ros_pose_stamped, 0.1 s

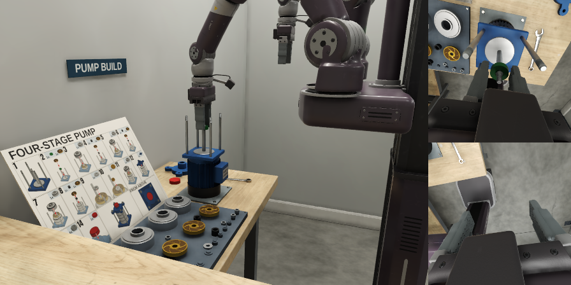R 287 -295 1156, 1 0 -100, 6 -100 0, 94. L 456 52 959, -1 -1 -100, 5 -100 1, 36. Base. Camera -24 996 1180, 41 -88 -26, -91 -42 0
right_pose: {position: {x: 0.2869, y: -0.2950, z: 1.1555}, orientation: {x: -1.000, y: -0.029, z: -0.005, w: 0.000}}
right_gripper: {position: 0.0940}
left_pose: {position: {x: 0.4561, y: 0.0521, z: 0.9591}, orientation: {x: 1.000, y: 0.024, z: -0.003, w: 0.003}}
left_gripper: {position: 0.0356}
base: {forward: 0.0000, left: 0.0000, turn_left: 0.000}

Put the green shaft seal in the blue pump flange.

right_pose: {position: {x: 0.2868, y: -0.2950, z: 1.1554}, orientation: {x: -1.000, y: -0.029, z: -0.005, w: 0.000}}
left_pose: {position: {x: 0.4558, y: 0.0520, z: 0.9682}, orientation: {x: 1.000, y: 0.020, z: -0.003, w: 0.003}}
left_gripper: {position: 0.0436}
